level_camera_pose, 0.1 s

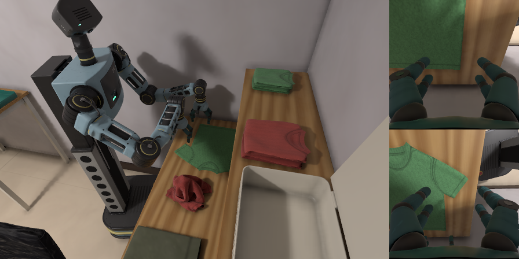R -111 797 821, -1 100 0, -97 -1 25, 80, tips 19 -48 131, 19 49 132, -19 49 132, -19 -49 132. L 0 839 1010, 0 100 0, -97 0 25, 80, tips 19 47 131, 19 -49 131, -19 -49 131, -19 49 131. Base. Camera 921, -3 67 74, 100 5 0
R472699455499600500403499525080t500500500i500500500m500500500r500500500 L500710502500600500403500525080t500500500i500500500m500500500r500500500 B500500500

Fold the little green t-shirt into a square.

R473702455499600500403499525061t500511500i500489500m500489500r500511500 L500711503500600500403500525061t500489500i500511500m500511500r500489500
